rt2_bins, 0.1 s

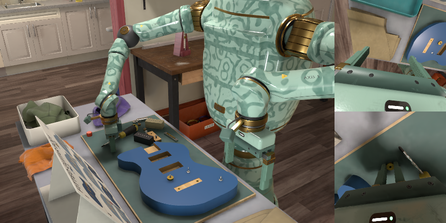R 463 -287 25, 0 0 -100, -26 -96 0, 20. L 353 352 264, 0 -1 -100, -1 -100 1, 110. Base. Camera 818 800 733, -44 -78 -44, -86 51 -3

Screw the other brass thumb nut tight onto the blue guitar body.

0 128 128 134 128 128 128 254 128 128 128 128 128 128 0 128 128 128
